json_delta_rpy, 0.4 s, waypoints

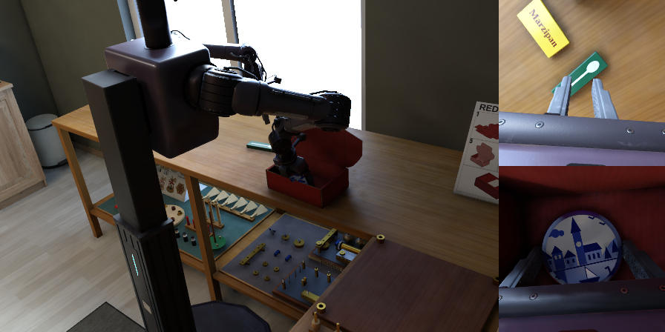R 477 -72 800, 38 4 -93, 11 -99 0, 102. L 604 220 914, 17 -1 -98, -49 -87 -8, 26. Base. Camera -544 -1140 1723, 53 69 -49, 75 -65 -12

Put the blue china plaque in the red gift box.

{"right": {"position": {"x": -0.6, "y": -0.7, "z": -0.3}, "rotation": {"roll": -0.4, "pitch": 0.0, "yaw": 0.1}, "grip": 1.00}, "left": {"position": {"x": -0.1, "y": 0.2, "z": -0.3}, "grip": 0.58}, "base": {"forward": 0.0, "left": 0.1, "turn_left": 0.0}}
